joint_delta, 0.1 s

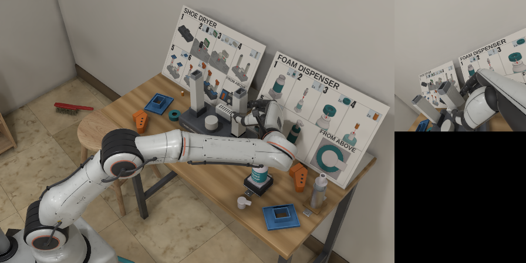R joints 37 38 68 42 97 -61, 720 -154 989, 1 90 -44, 100 0 1, 19, tips 23 39 176, 23 93 178, 9 64 89, -14 61 79, -31 60 72. Torso joints 324. Base. Camera -96 -792 1966, 48 50 -72, 70 -72 -3

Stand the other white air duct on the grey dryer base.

R500501507502497495485t504531490i504469489m500500500r499500500l501500501 B500500500
